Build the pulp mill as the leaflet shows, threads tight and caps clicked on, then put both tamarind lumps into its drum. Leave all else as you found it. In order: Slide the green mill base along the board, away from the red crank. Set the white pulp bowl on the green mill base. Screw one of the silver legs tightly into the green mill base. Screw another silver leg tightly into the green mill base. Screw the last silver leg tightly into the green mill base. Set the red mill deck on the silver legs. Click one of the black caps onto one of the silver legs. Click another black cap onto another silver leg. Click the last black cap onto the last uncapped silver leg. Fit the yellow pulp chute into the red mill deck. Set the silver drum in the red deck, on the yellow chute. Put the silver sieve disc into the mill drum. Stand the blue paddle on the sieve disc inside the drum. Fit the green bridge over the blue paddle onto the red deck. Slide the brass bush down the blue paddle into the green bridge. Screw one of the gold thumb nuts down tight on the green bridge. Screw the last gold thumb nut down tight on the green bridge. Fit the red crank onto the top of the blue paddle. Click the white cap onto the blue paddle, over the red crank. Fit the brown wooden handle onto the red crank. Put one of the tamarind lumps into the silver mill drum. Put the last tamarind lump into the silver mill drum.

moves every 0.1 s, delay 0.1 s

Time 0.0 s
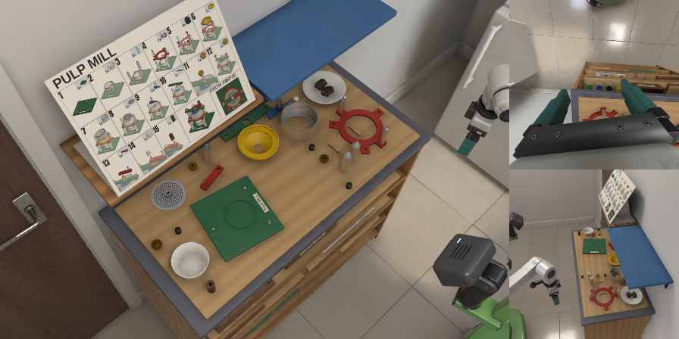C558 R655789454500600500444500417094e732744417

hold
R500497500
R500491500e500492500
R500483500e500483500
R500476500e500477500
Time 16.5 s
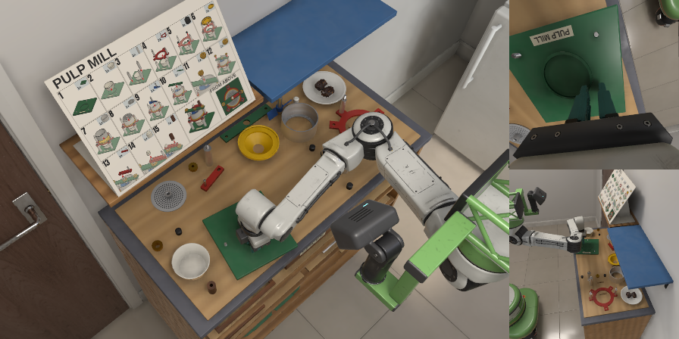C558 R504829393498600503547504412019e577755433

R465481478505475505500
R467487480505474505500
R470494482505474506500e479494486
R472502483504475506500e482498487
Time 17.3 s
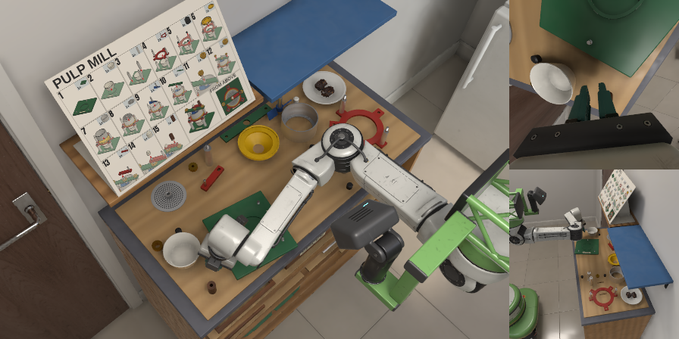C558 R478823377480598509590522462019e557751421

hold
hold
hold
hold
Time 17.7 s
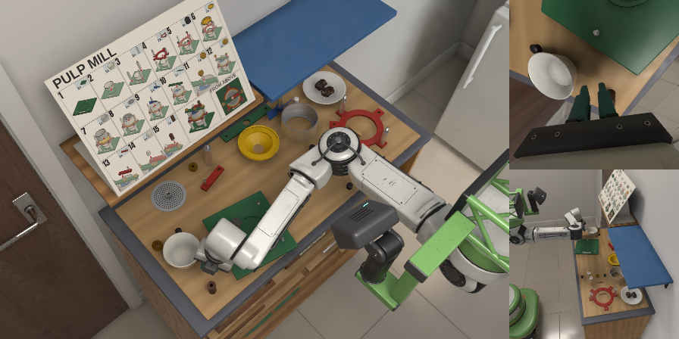C558 R474824375477597508592524468019e556752420

R496498506
R491496512
R487495518
R485496519
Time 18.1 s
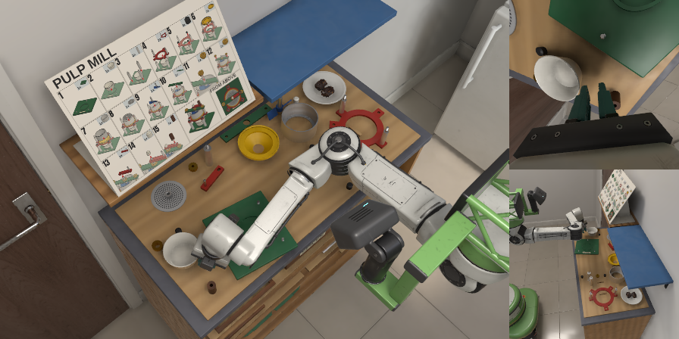C558 R472823378477597508592524468019e556752420

R488500515501500501500
R492504509
R496504504
R498501501500500501500
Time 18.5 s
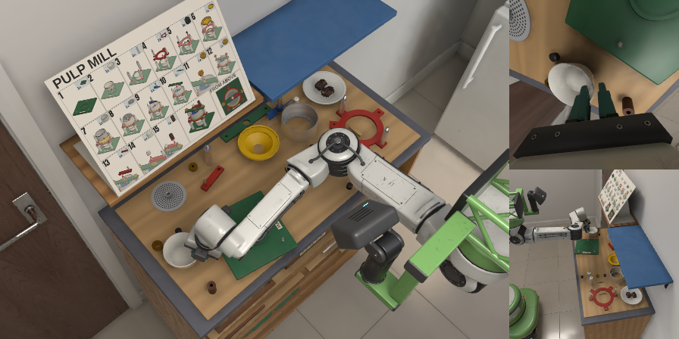C558 R468824384476597509591525468019e556753420

hold
R501500500
hold
hold
hold
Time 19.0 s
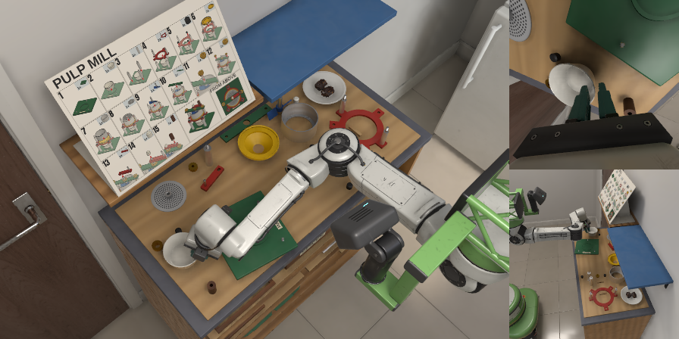C558 R467824384476597509591526468019e556753420

R499505501e497499498
R497511502
R496515503
R496515502
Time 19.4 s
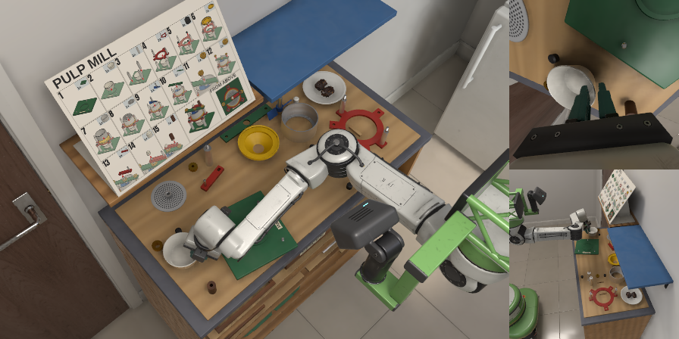C558 R467827385476597509591526468019e556753419

R497511502
R499507501
R500503500
hold
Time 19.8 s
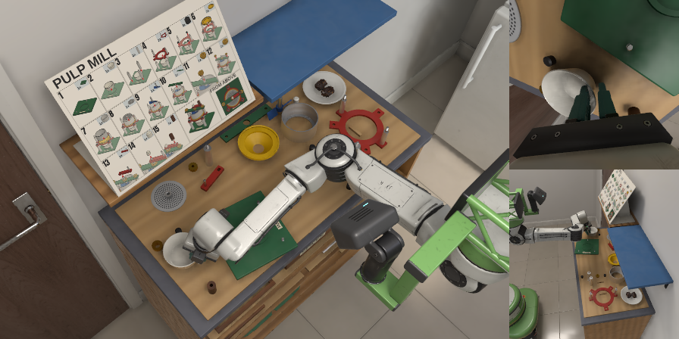C558 R466831385476597509591526468019e555757418

hold
R500499500500499500481
hold
R500500500500500500500
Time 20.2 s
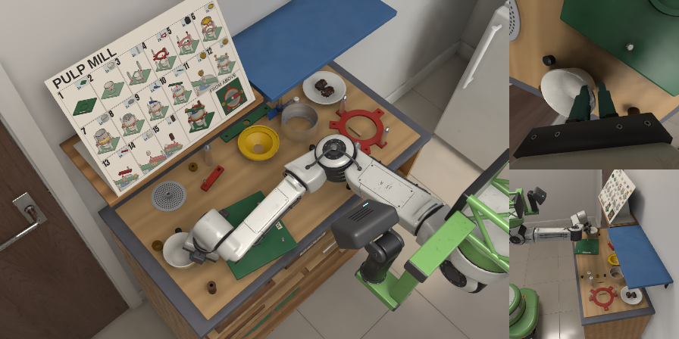C558 R465832385476597508592526469019e555757418

R500500500
hold
hold
hold
hold
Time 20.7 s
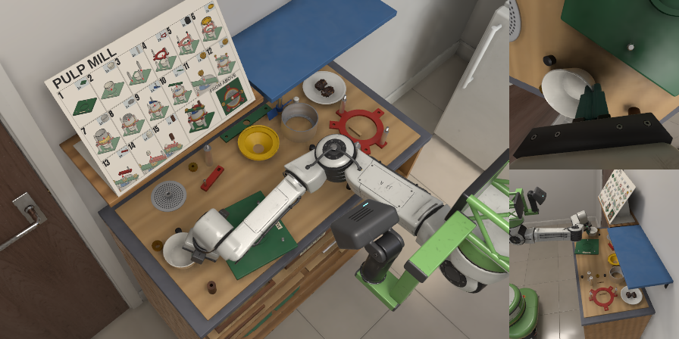C558 R465831385475597508591526469004e555757418

R502497500
R504494501
R510490504
R518487508
R528483512e524487521
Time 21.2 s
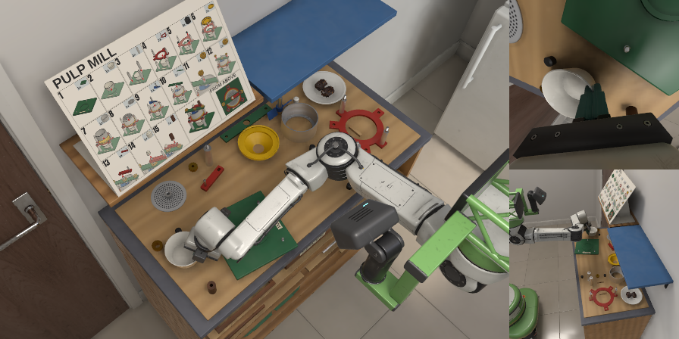C558 R467830386476597508591526469004e556756420

R536480515e532485525
R545481517e539485527
R550484519e545487527
R554493519e548491525
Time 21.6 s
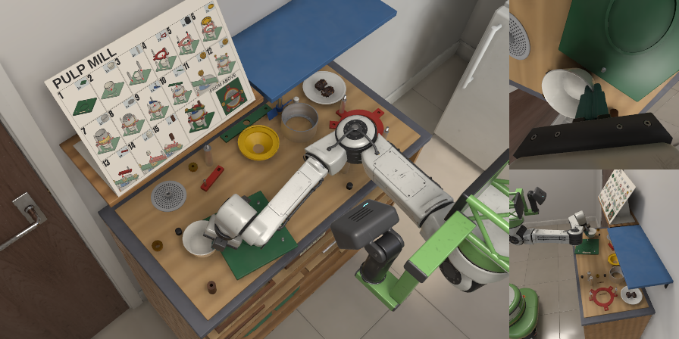C558 R479823391475597508591526469004e569750429

R554499519e551497522
R551503517e549500518
R546503515e544497514
R535503511e533498509
